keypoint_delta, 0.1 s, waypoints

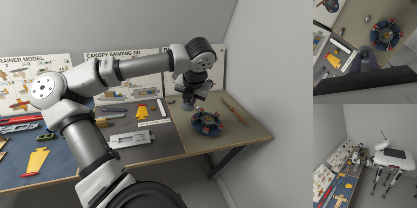R 135 323 363, 13 95 29, 86 4 -51, 22. Base. Head -11 43. Camera 498, 0 68 73, 100 0 0

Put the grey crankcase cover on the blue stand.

R576510501528501488488499508 B500500500 E502499
